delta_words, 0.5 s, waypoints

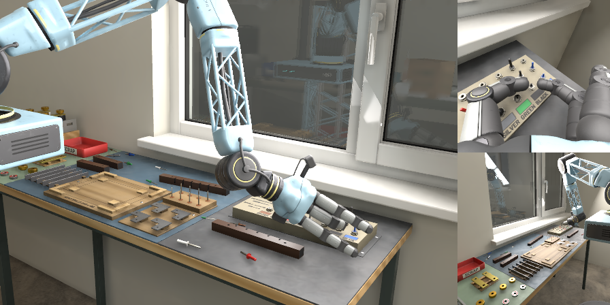R 271 449 1027, 88 45 15, 17 0 -98, 13, tips 0 -21 158, 30 114 166, 0 16 161, -30 111 168. Camera 509, 1 27 96, 100 -2 0

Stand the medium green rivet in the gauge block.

R left 4 up 18 tipaway 0 open 1t500501500i500511491m500502500r500513490
